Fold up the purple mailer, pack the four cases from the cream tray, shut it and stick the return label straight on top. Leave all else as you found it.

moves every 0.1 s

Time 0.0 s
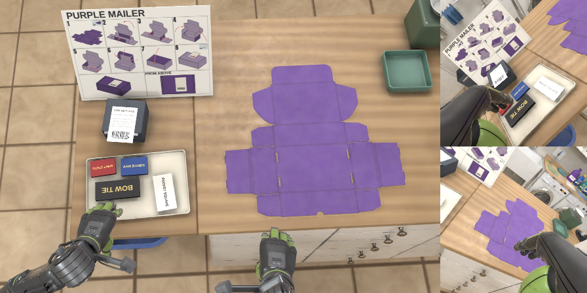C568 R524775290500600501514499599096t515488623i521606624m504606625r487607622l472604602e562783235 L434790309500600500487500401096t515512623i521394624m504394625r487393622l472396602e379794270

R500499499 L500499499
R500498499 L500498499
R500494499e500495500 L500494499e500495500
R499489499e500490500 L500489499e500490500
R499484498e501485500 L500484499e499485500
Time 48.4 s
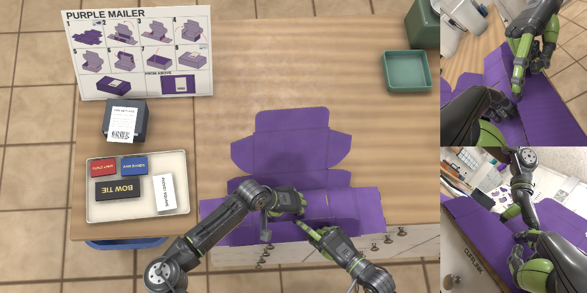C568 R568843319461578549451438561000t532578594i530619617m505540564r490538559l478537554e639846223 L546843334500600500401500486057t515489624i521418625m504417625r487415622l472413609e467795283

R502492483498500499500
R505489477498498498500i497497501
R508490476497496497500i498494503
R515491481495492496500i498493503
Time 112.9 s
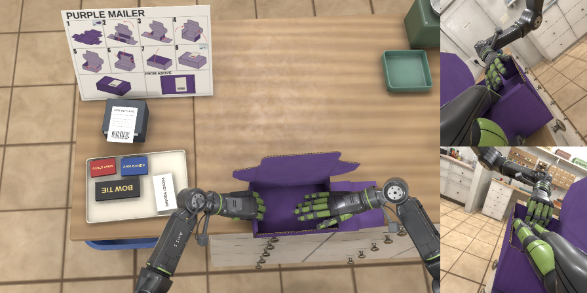C568 R575844328462589474408462509030t556604575i527644597m504654602r483642601l460624584e650824277 L523842332536593502407536499008t516463623i520440624m504442624r487440621l472435609e455805266

Rl501500500
L497512499t501483493i500509497r500501500
Rl500498502 L497510499t503473488i500515495m500504498r500503499
Rl500499501 L497508499t503470485i500516494m501505497
Rt500500499 L497505499r500503499
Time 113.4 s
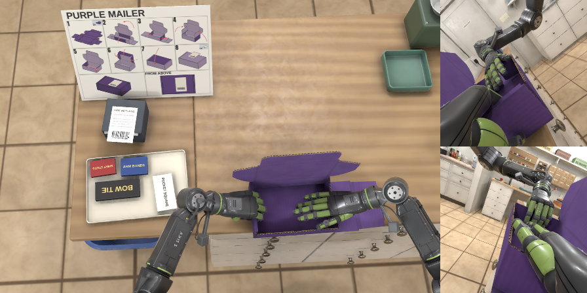C568 R575844328461589474408462509030t556603575i527644597m504654602r483642601l460623585e650824277 L523842332535594502406535499006t516463623i521442623m504443623r487442620l472435609e455805266

L497503498t502474488i499512496m500504498
Rt500501499 L497502498t501489496i499505498m500501499r500501500l500501500
Rt501500500 Lt500501500i500499500m499499500r500499500l500499500
Rt501500500 Lt500503500i500497500m500497500r500497500l500497500
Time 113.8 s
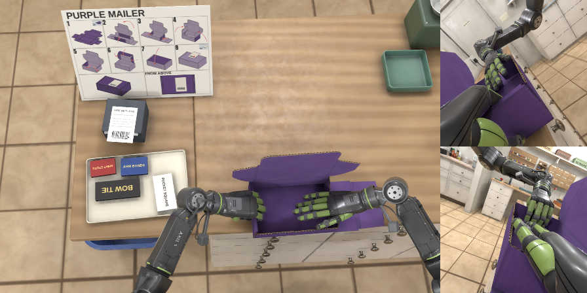C568 R575844328462589474408462508030t556604574i527644597m504654602r483642601l460623585e650824277 L523842331535594501406535499007t516464623i521441623m504442623r487442621l472435609e455805266

Rt499500500 Lt500503500i500496500m500496500r500496500l500496500
Li500498500m500497500
Rl499500500 Lt500502500r500498500
Rt499500500
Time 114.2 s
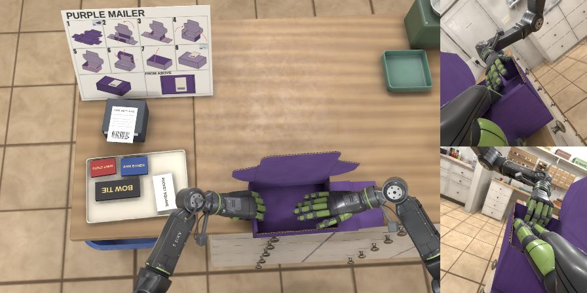C568 R575844328462589474408462509030t555604574i527644597m504654602r483642601l460623585e650824277 L523842331537593501407537499014t516466623i521437624m504438623r487438621l472430609e455805265

Rt499501500
hold
hold
Rt501500500 Li500502500
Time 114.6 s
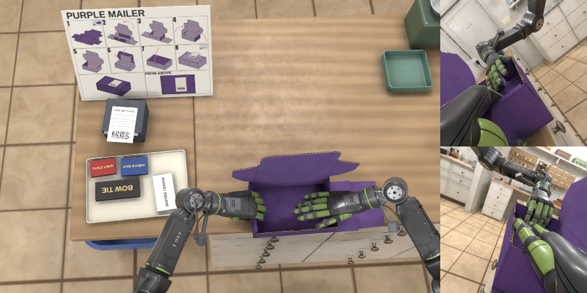C568 R575844328462589475408462508029t555605574i527644597m504654602r483642601l459623585e650824277 L523842331538593501407538499015t516467623i521436624m504438623r487438621l472430609e455805265

Rt501499501l501500500
hold
Rt499500501 Ll499500500
Rt501499501 L498502499
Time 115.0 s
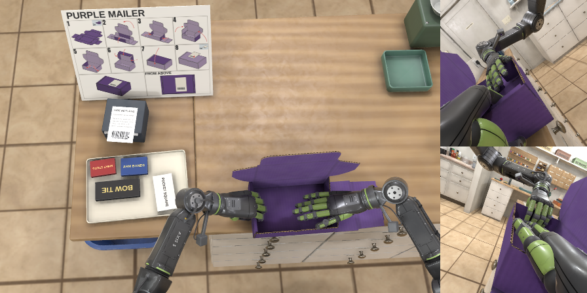C568 R575844328461589474408462509029t555604574i527644597m504654602r483642601l460623585e651824277 L523842331538593501407538499015t516467623i522437624m504438623r487438621l472430609e455805265

Lt499505501i499497501m500496502r500498501l500501500
Rt502499501 L499500499499500505500t499500501i499498501m500498502r500501501
L500498499499500511500t500494499i499501500m500500501
L501496499500500513500t501486496i500506498m500503499
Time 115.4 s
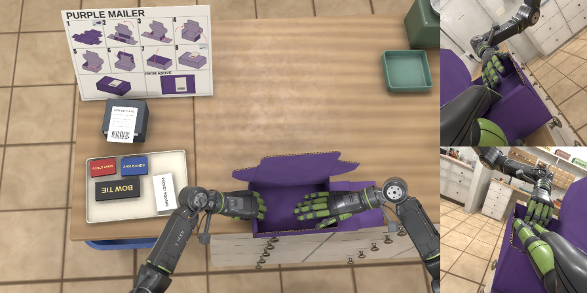C568 R575844328461589474408462509030t556604574i527644597m504654602r483642601l460623585e650824277 L522842331528596500404528498015t515466623i521436625m504436625r487438622l472431609e454803267

Rt499500501 L502494499500500514500t500503501i500501501m500499500r500497500l500502500
Rt498500501 L503494499500500514500
L504493499499500513500t499511503i500497502
Rt500499500l499500501 L502495499499500509500t500505501i500499500
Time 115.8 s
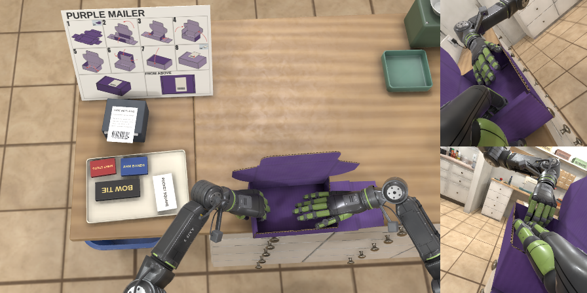C568 R575844328461589474408462509029t554604575i527644597m504654602r483642601l460623585e651824277 L522839331509600500400509498021t515471624i521435626m504435625r487435622l472433609e455798271

Rt503499500 L501497499500500504500t500501500
Rr500499500 L500499499
Rt501500500r500503496l500500499
Rt502499500l501500500
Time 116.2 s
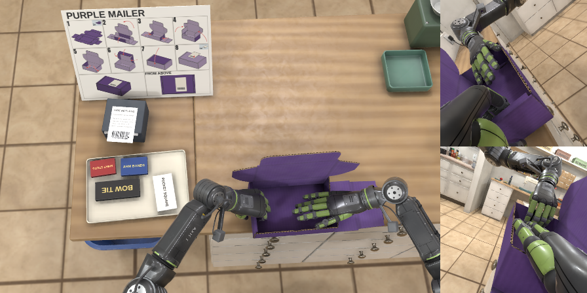C568 R575844328461589475408462509029t554604575i527644597m504654602r483640603l460623586e651824277 L522839331507600500400507498021t515471624i521435625m504435625r487435622l472433609e455797272

Rt503499500l500501499
Rl500500501 L501499499t500507500i500493500m500493500r500493500l500493500
Rl500500499 L502496499500500502500
Rl500499501 L503494499500500503500
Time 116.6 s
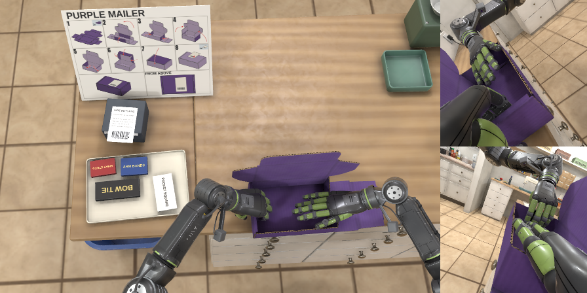C568 R575844328461589475408462509029t555604574i527644597m504654602r483642601l460623585e651824277 L523838331505600500400505498032t515477624i521429625m504429625r487429622l472427609e455797272

Rl500500499 L503493499500500503500
Rt503498500 L503493499500500503500
L503492499500500503500
Rl500500501 L502494499500500503500
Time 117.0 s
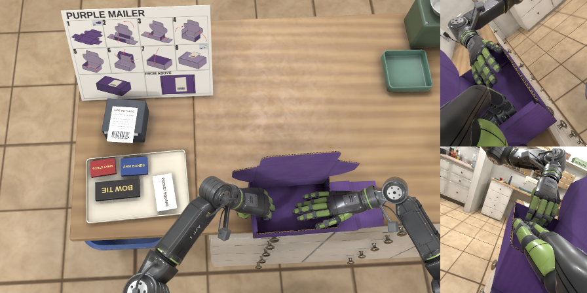C568 R575844328461589475408462509030t556604574i527644597m504654602r483642601l460623585e651824277 L523836331501600500400501498035t515478624i521428625m504428625r487428622l472426609e456795274

Rt504498500l500499501
Rt506498500l500499501
Rl500500499
Rl500501499
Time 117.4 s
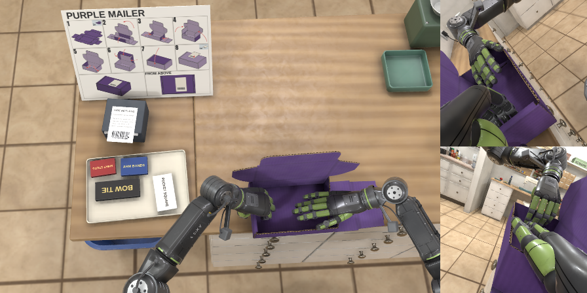C568 R575844328461589475408462509031t560602574i527644597m504654602r483642601l460622585e651824277 L523836331500600500400500498035t515478624i521428625m504428625r487428622l472426609e456795274

Rt501499501l500500501
Rt498500501l500500501
hold
Rl500501499 L500499499
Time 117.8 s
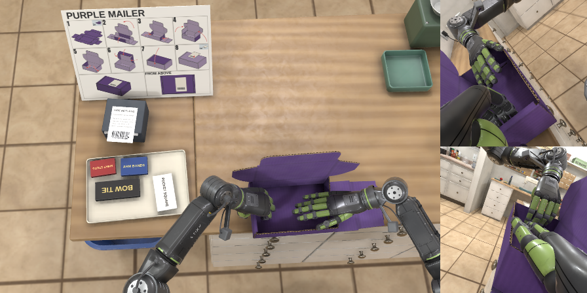C568 R575844328461589474408462509031t559603574i527644597m504654602r483642601l460623586e651824277 L523836331500600500400500498035t515478624i521428625m504428625r487428622l472426609e456795274

Rt498500501l500500499
hold
Rl500500499
Rt498500502r500499500 L500498500
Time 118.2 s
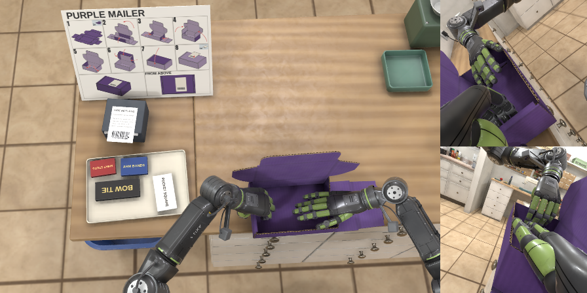C568 R575844328461589474408462509031t557603574i527644597m504654602r483642601l460623585e651824277 L523836331500600500400500498035t515478624i521428625m504428625r487428622l472426609e456795274

Rr499503496l500499500 L497484502500498500500
Rl500499501 L494467505500496500500
Rt496501501l500501500 L489463505
Rl500502499 L485470502500499500500
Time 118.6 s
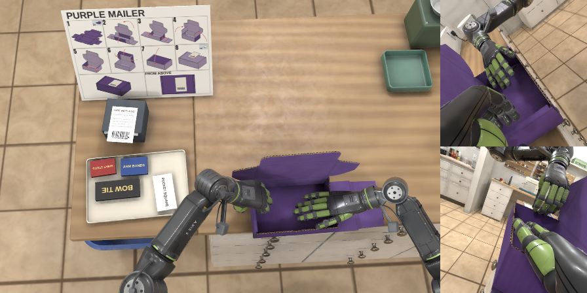C568 R575844328461589474408462509030t555604575i527644597m504654602r482642601l460624584e651824277 L520824333500600500400500494035t515478624i521428625m504428625r487428622l472426609e455790275

Rr500503496l500500501 L488486500
L495501499
L499508499
Rl500497502 L501508499
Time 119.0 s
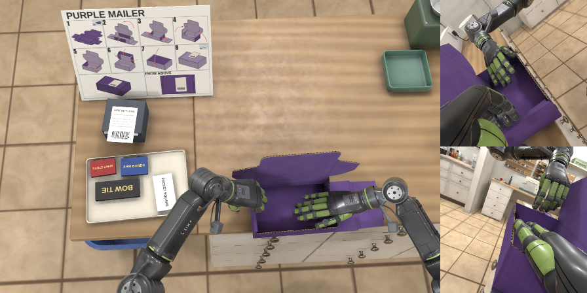C568 R575844328461589475408462509029t553604575i527644597m504654602r483642601l460623586e651824277 L517824333500600500400500494035t515478624i521428625m504428625r487428622l472426609e454789274

Rl500497503 L501507499
Rt501500500l500498501 L501506499
Rl500502497 L500506499
Rt502499500
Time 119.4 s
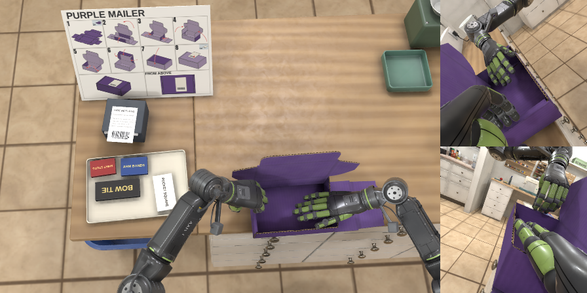C568 R575844328461589475408462509029t553605575i527644597m504654602r483642601l460621586e651824277 L518825333501600500400501494034t515478624i521429625m504430624r487428622l472426609e454790274

Rl500503496 Lm500499502
Lm500498502
Rt502499500l499502498
Rt502499500l499502497
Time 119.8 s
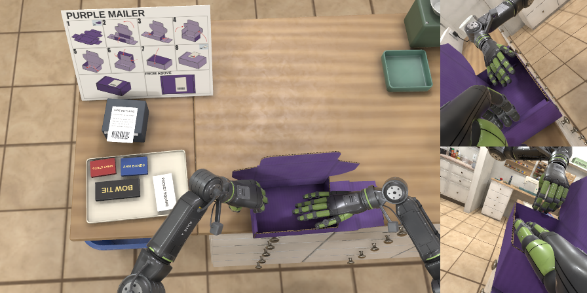C568 R575844328462589474408462509029t554604574i527644597m504654602r483642601l460624583e650824277 L518825333501600500400501494033t515478624i521430625m504430624r487428622l472426609e454790274

R501498500l499502498 Lm500497502
R505487505500499500500t502499500l500501500 Li501498501m500497503
R510475509501498500500t503499500l500499501 Lm500496503
R517469506502500501500t501500500l501497504
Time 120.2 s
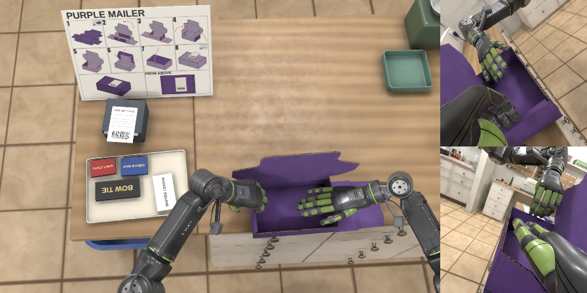C568 R578837331462589475408462507030t556603574i527644597m504654602r483642601l460625583e651822280 L518825333501600500400501494034t515478624i521429626m504430625r487428622l472426609e454790274

R524471499503504501500e523491495 Li500498500
R534475490505509502500t499501500e537495479 Li500498500m500495503
R541479484506513502500
R545480481507515502500 Lm499495503
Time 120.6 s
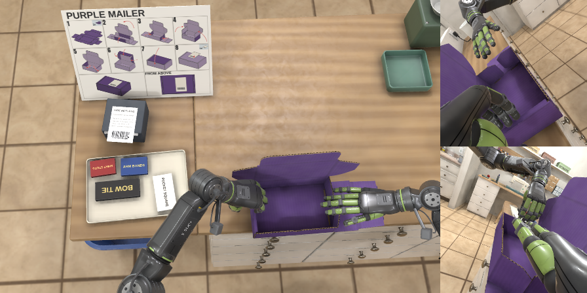C568 R593827327457590489410459518030t556604574i527644597m504654602r483642601l460623585e665820271 L518825333501600501400501494034t515478624i522427626m504430625r487428622l472426609e454790274

R540481482506513502500 Li500501500m499494503
R523488489503507502500t501500500
Lm500493503
R499500500 Lm500493503
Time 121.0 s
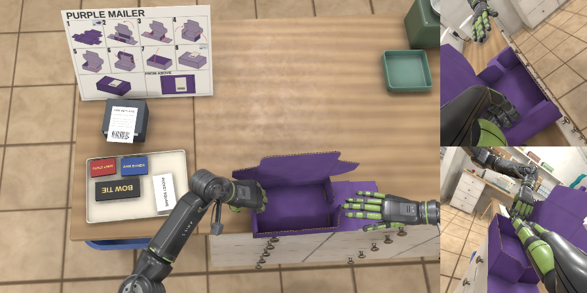C568 R602823323454589497413456524030t557603574i527644597m504654602r483642601l460623585e676817259 L518824333501600501400501494034t515478624i521428626m504430625r487428622l472426609e454790274

Rt497501500 Lm500492503
Rt496501500
Rt498499503i500495506m500488511r500500499 Lm499492503
Rt498492510i502488511m500444525r501470517l501490509
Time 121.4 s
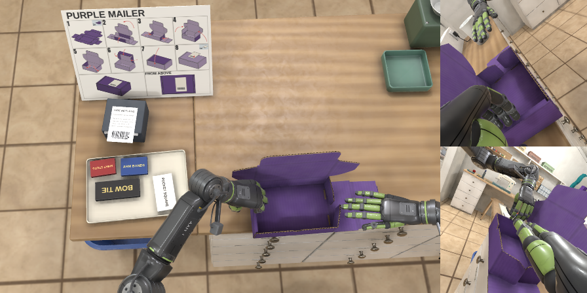C568 R602823323455589497413457524026t554604576i527641600m504647608r483640603l460623585e676817259 L518824333501600501400501494034t515478624i521428626m504429625r487428622l472426609e454790274

Rt494484515i502476519m501399502r505418510l507449519 Lm499492503
Rt485479516i502473518m501403458r507399470l516418495
Rt482482511m500441442r506428442l516428462 Li499501499
Rt485489505l514465453
